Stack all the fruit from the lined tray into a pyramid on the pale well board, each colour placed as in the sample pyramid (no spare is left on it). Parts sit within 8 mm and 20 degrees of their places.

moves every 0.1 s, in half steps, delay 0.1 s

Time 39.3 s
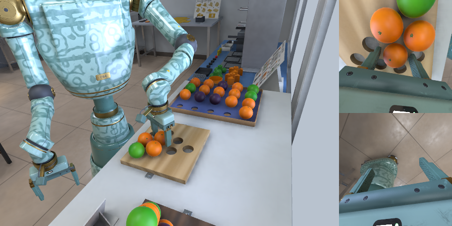C531 R388657377499600500414499449110e362591444 L483626406500600500437500578068e510559472

L508462506500490500500
L513444519500482500500
L516432533500476500500
L523432555500472500500
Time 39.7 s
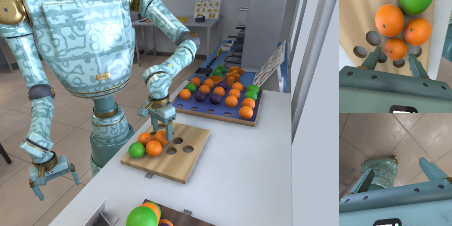C531 R388657377499600500414499449110e362591444 L485619407500600500432500573068e514556473

L528440574500470500500
L531454590502468500500
L530466596502468500500
L528478600502468502500
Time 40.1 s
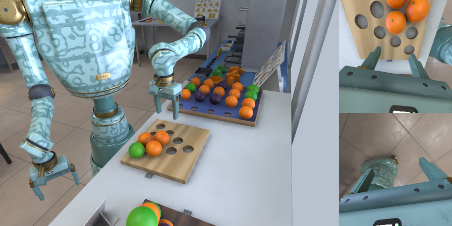C531 R388657377499600500414499449110e362591444 L490606422501600499418501557068e525549485

L528486604502468502500
L530492606502468500500
L528498606502468500500
L526504604502468500500
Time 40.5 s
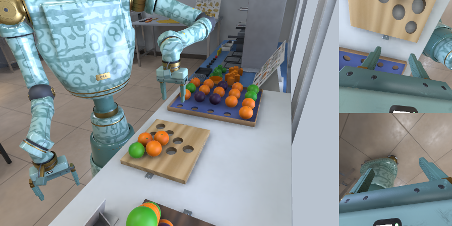C531 R388657377499600500414499449110e362591444 L496603443500600499407501536068e533543505

L526508604502468500500
L528512604502468500500
L526516602502468500500
L526522600500470500500
